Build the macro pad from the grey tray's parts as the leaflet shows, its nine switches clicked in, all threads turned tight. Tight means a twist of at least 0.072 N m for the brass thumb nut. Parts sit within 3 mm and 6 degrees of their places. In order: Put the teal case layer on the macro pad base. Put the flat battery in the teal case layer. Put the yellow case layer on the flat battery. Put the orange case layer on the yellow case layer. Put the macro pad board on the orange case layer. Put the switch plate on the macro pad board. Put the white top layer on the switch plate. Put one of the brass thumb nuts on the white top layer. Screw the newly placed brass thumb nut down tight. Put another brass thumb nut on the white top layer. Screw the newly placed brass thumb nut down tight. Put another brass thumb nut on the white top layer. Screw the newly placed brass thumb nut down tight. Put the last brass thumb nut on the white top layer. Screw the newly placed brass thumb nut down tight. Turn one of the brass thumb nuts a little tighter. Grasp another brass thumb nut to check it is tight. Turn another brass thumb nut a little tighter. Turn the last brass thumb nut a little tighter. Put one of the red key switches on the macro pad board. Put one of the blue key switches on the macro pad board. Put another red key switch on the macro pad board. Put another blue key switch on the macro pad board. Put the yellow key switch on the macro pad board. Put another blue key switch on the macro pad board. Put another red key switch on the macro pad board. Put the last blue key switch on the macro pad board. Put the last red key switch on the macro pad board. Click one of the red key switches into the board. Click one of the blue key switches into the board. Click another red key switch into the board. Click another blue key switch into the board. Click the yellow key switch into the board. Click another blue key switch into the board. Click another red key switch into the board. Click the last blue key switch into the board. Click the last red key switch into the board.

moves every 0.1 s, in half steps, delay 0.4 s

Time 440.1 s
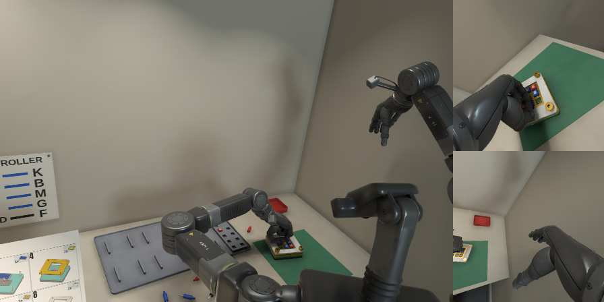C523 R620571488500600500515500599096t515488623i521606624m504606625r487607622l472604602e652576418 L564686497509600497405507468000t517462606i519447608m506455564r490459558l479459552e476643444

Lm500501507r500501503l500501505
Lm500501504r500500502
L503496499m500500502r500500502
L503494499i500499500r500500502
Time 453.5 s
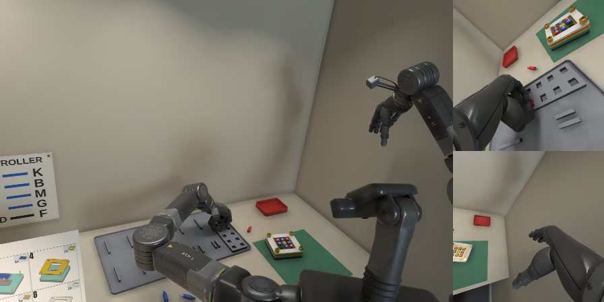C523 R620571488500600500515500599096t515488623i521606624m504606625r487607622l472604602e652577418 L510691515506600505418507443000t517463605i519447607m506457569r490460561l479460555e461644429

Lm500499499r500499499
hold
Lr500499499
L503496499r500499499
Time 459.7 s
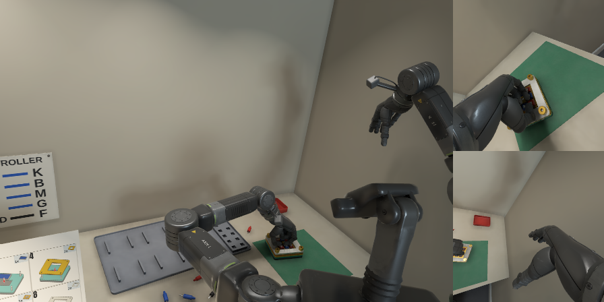C523 R620571488500600500515500599096t515488623i521606624m504606625r487607622l472604602e652576418 L565686492499600494404498471001t518465606i519441607m506457569r490458559l478460556e479642446

L482468509502502501500m500500502r500500502l501501502
L466466521504504499500m500500502l501501502
L451466531504506499500m500500502r500500502
L443470537506506500500m500500502l500500501
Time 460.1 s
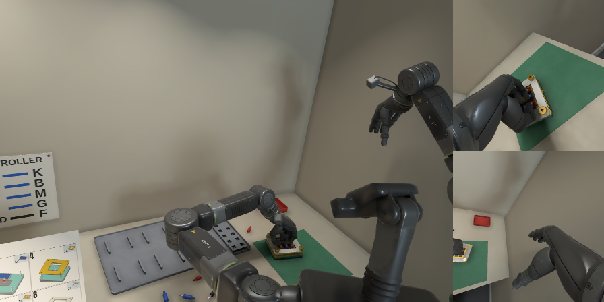C523 R620571488500600500515500599096t515488623i521606624m504606625r487607622l472604602e652576418 L565684492499600494404498471002t518465606i519441607m506457570r490458561l478460556e479641446

L440474538506506500500r500501501e486490490
L451480531504504499500r500501501
L464486520504504499500
L480490511r500501501
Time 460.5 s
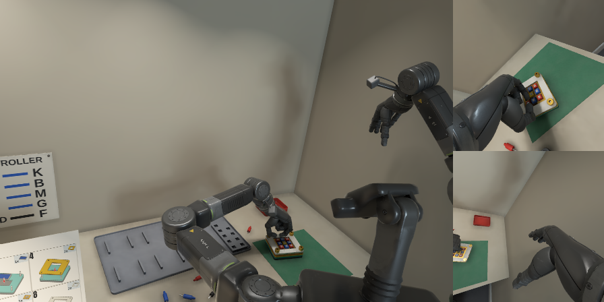C523 R620571488500600500515500599096t515488623i521606624m504606625r487607622l472604602e652576418 L559678496499600496404498473002t518465607i519441607m506457573r490458564l479461559e477639445

L492494504
hold
hold
hold
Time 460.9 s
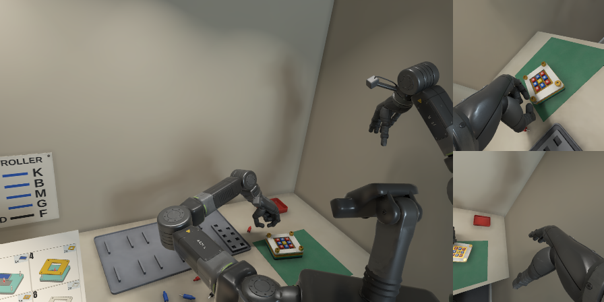C523 R620571488500600500515500599096t515488623i521606624m504606625r487607622l472604602e652577418 L549674503500600500403500476002t518465607i519441607m506457574r490459565l479461559e474638443

Li499500501
Lt512496502i498492505m500500505r500500502
Lt533480499i497468512m498489532r499500517l501502505
Lt544463489i501435501m497446551r496473548l497493529
Lt534451475i506432487m497402529r491422546l487458544
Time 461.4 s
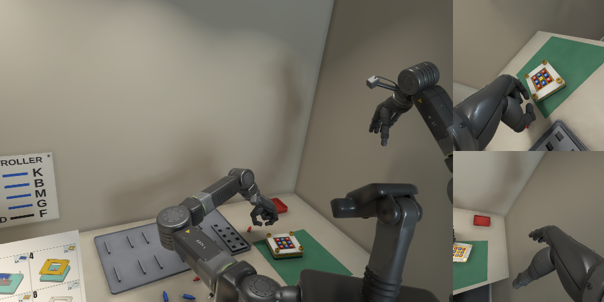C523 R620571488500600500515500599096t515488623i521606624m504606625r487607622l472604602e652576418 L548674504500600500403500477002t518465607i519441608m506457574r490460566l479461559e474638443

Lt509449468i509456483m500403494r493402515l477425525
Lt493464475i508483489r496424484l483429499
Lt486481488i505493493m502489492r501476488l493464489
Lt494499501i499506506m500507505r501497497l499489492
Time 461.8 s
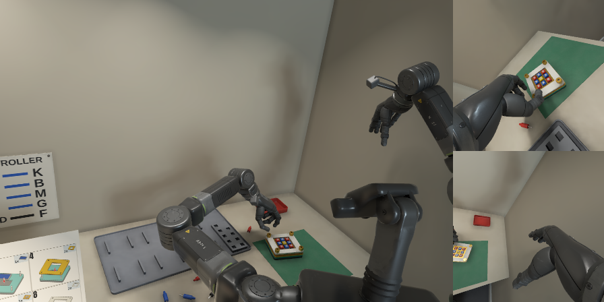C523 R620571488500600500515500599096t515488623i521606624m504606625r487607622l472604602e652576418 L548674504500600500403500477017t558440604i516391618m503427621r488450603l481459579e474638443

Lt496513509i492536523m499543520r501525514l500504503
Lt491528513i490569527m500586501r503566510l507536512
Lt480540508i495579514m502591465r506590476l517570494
Lt470545499i499552502m503558449r506568452l517565468
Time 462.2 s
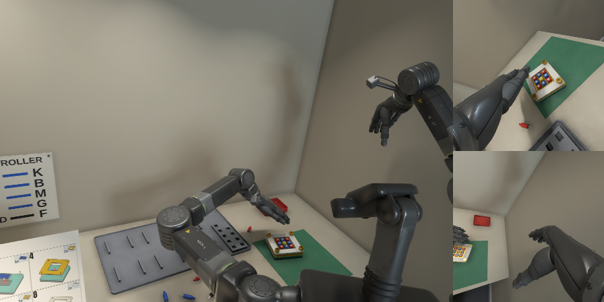C523 R620571488500600500515500599096t515488623i521606624m504606625r487607622l472604602e652576418 L548674504500600500403500477026t557397574i526360601m504352608r483363605l458386593e474638443

Lt476533494i501522497m502518464r503528454l506538459
Lt487517496i500504499l505509475
Lt494503495i501504499r500500492l504501492
Lt497502499i500504499m500500499l501500495
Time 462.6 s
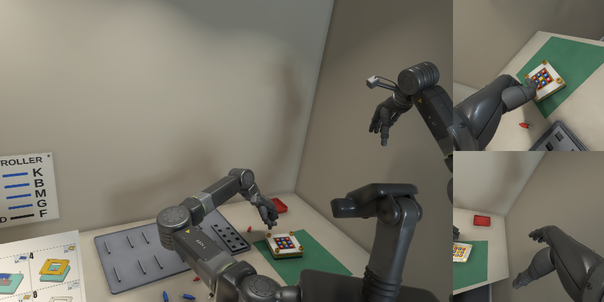C523 R620571488500600500515500599096t515488623i521606624m504606625r487607622l472604602e652576418 L548674504500600500403500477000t541429587i516436628m505449597r488448602l473441598e474638443

Lt498502499i500504499
hold
hold
L520500498
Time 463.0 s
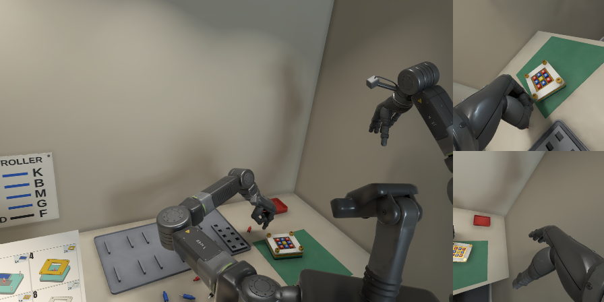C523 R620571488500600500515500599096t515488623i521606624m504606625r487607622l472604602e652576418 L548674504500600500403500477000t523454581i517449626m506456575r490459567l477462563e474638443

L539502497
L560506495
L574508498
L581508496
